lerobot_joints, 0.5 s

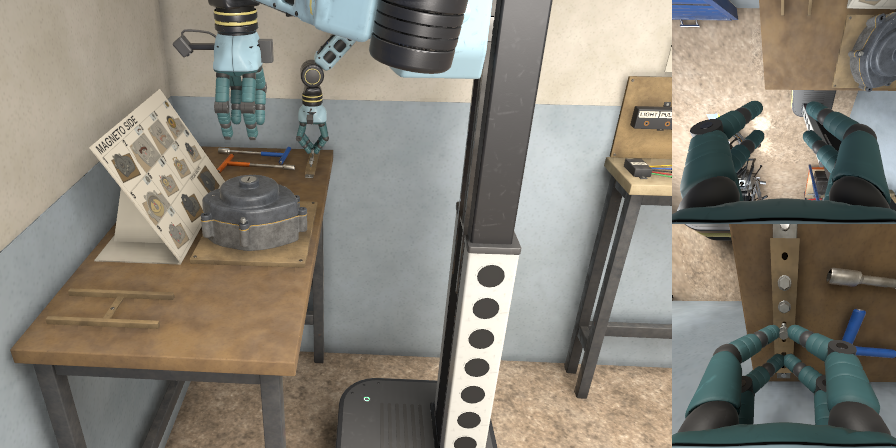R joints 22 76 -69 83 79 -43 7, 322 -495 886, 0 0 -100, 100 1 0, 7, tips 19 -11 131, 19 11 131, -19 6 131, -19 -6 131. L joints 71 88 -61 132 -84 97 -46, 344 319 1234, 0 -1 -100, 0 -100 1, 44, tips 19 31 131, 19 -30 131, -19 -31 131, -19 30 131. Torso joints 923. Base. Camera 155 1162 1520, 5 -88 -47, -100 -6 0
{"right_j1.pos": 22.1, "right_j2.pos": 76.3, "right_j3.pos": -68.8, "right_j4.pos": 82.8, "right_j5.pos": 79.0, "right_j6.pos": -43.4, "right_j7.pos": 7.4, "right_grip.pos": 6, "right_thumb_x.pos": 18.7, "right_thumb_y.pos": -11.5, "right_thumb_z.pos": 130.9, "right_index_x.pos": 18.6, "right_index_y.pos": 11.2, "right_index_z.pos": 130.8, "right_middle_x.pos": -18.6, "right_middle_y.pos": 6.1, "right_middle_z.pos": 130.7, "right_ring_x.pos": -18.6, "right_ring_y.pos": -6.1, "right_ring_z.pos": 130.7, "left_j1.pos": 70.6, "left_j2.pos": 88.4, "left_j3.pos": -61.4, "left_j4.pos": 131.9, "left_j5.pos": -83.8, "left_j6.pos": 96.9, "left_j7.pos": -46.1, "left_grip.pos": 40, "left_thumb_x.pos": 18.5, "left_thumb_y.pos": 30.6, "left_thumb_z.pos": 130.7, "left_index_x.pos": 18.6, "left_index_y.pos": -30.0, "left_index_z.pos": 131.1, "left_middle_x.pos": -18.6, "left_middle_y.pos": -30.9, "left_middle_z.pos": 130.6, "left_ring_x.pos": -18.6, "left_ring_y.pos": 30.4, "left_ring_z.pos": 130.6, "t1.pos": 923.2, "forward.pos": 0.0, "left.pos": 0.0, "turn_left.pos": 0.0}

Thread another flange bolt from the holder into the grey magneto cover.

{"right_j1.pos": 22.6, "right_j2.pos": 82.2, "right_j3.pos": -67.7, "right_j4.pos": 102.6, "right_j5.pos": 68.4, "right_j6.pos": -49.0, "right_j7.pos": 35.1, "right_grip.pos": 0, "right_thumb_x.pos": 18.7, "right_thumb_y.pos": -8.3, "right_thumb_z.pos": 129.0, "right_index_x.pos": 18.6, "right_index_y.pos": 3.2, "right_index_z.pos": 127.8, "right_middle_x.pos": -18.6, "right_middle_y.pos": -0.9, "right_middle_z.pos": 127.5, "right_ring_x.pos": -18.6, "right_ring_y.pos": 0.9, "right_ring_z.pos": 127.6, "left_j1.pos": 70.6, "left_j2.pos": 88.4, "left_j3.pos": -61.4, "left_j4.pos": 131.8, "left_j5.pos": -83.8, "left_j6.pos": 96.9, "left_j7.pos": -46.1, "left_grip.pos": 40, "left_thumb_x.pos": 18.5, "left_thumb_y.pos": 30.5, "left_thumb_z.pos": 130.7, "left_index_x.pos": 18.6, "left_index_y.pos": -29.7, "left_index_z.pos": 130.7, "left_middle_x.pos": -18.6, "left_middle_y.pos": -30.6, "left_middle_z.pos": 130.5, "left_ring_x.pos": -18.6, "left_ring_y.pos": 30.1, "left_ring_z.pos": 130.6, "t1.pos": 923.2, "forward.pos": 0.1, "left.pos": 0.0, "turn_left.pos": 0.0}
